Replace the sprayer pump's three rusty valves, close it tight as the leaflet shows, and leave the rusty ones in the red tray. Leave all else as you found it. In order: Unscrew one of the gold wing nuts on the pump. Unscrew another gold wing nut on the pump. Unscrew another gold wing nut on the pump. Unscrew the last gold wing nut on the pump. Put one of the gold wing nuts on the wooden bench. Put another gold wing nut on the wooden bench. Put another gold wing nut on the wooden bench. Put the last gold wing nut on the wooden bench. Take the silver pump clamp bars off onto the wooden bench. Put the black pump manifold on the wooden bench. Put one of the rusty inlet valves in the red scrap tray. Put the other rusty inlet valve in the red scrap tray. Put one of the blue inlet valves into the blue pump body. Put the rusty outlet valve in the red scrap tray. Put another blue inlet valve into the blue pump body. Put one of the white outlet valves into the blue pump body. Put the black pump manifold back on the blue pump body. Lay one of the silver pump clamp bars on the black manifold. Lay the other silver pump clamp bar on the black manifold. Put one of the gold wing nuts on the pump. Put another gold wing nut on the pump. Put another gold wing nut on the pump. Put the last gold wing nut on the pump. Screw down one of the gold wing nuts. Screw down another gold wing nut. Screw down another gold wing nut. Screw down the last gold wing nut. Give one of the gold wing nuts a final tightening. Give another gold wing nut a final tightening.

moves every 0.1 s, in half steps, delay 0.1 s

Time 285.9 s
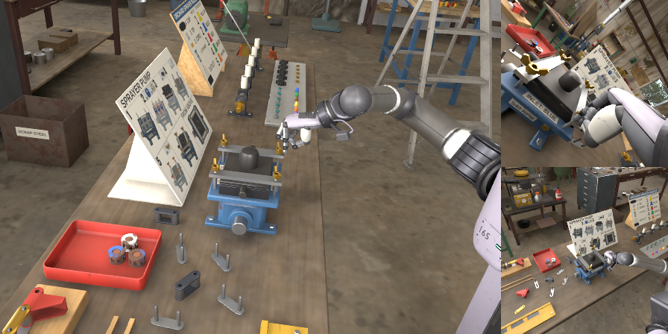C531 R531629483474597505405474518000t518537567i515537603m505536563r492534556e615613531

R463500516
R473500531
R486500541i499503501
R500500544i499504501
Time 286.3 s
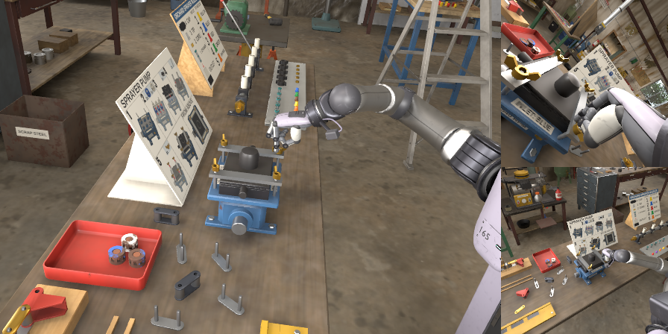C531 R526629485475597505405474517000t518536568i515536603m505536563r492534556e612612530

R516500541i499504501
R528500533i499504501
R539500522i499505501
R544498504
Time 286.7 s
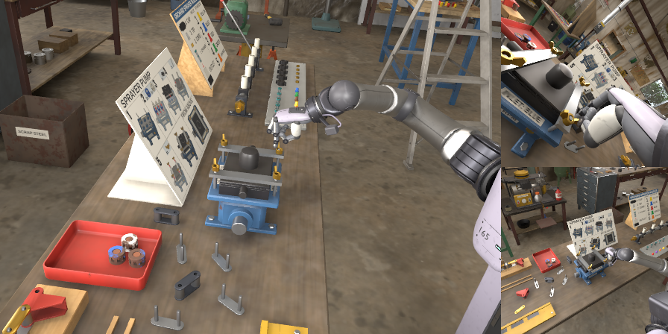C531 R528630490474597505405474517000t518537567i515539604m505536563r492534556e616614532

R541498484i499504501
R531498469i499503501
R516498459i499503501
R504498458
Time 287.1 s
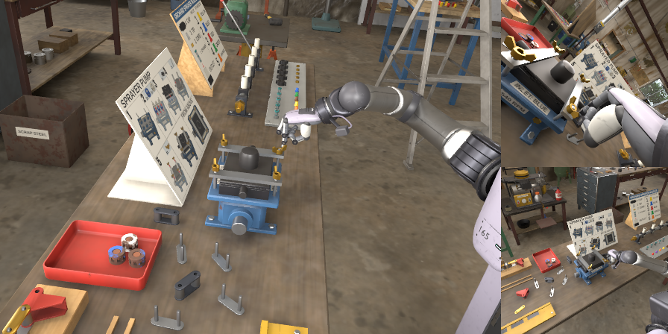C531 R533630489474597505405474518000t518537567i514543606m505536563r492534556e620616533

R499498468
R497498478i499500500
Ri500499500
hold
